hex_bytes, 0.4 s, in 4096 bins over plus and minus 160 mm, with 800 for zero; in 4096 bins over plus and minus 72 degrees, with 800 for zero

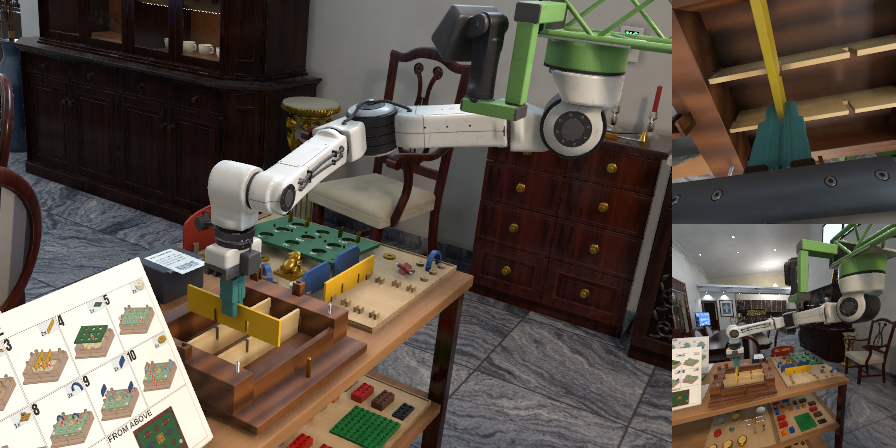R -136 597 1160, 0 100 0, 54 0 84, 5. Base. Camera 720, 3 35 94, 100 -8 0

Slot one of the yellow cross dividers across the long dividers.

8057FE849800800800FFF800800800
